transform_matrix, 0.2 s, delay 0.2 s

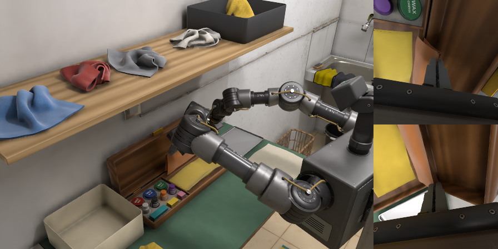R 740 61 162, 53 10 -84, 83 16 54, 2. L 702 267 159, 53 10 -84, 83 16 54, 3. Base. Camera -331 991 1060, 67 -53 -52, -62 -79 0
right matrix: -0.187 0.825 0.533 0.740 0.982 0.157 0.102 0.061 0.000 0.543 -0.840 0.162; gripper: 0.002
left matrix: -0.187 0.829 0.528 0.702 0.982 0.157 0.101 0.267 0.001 0.537 -0.843 0.159; gripper: 0.003
base: 0.000 0.000 0.000

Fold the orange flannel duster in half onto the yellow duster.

right matrix: -0.187 0.825 0.534 0.739 0.982 0.157 0.101 0.061 0.000 0.543 -0.839 0.157; gripper: 0.000
left matrix: -0.187 0.825 0.533 0.700 0.982 0.157 0.102 0.266 0.000 0.543 -0.840 0.155
